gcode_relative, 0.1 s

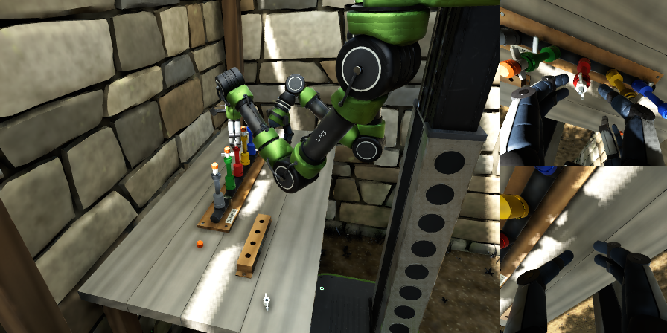R 367 -219 923, 1 0 -100, -64 -77 0, 30, tips 0 -24 145, 12 23 147, -12 23 147. L 497 -94 990, -1 4 -100, 26 -97 -4, 43, tips 0 30 146, 12 -29 147, -12 -29 147. Base. Camera 133 889 1476, 27 -83 -50, -96 -28 -5

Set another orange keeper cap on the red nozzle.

T1 G91 G1 X0.0 Y0.0 Z0.0 A0.0 B0.0 C0.0 S30.1
T2 G91 G1 X1.7 Y2.0 Z9.1 A0.0 B0.0 C0.0 S42.9
